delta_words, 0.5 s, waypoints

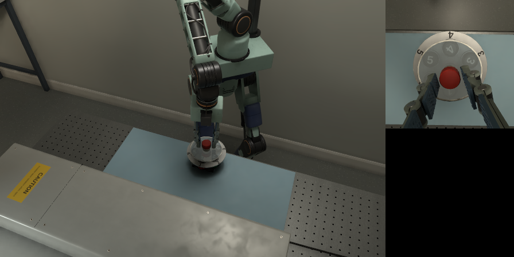R 25 829 714, -1 100 0, 100 1 -9, 39. Camera 941, -2 73 68, 100 2 0

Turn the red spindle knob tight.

R right 0 tipaway 0 close 19
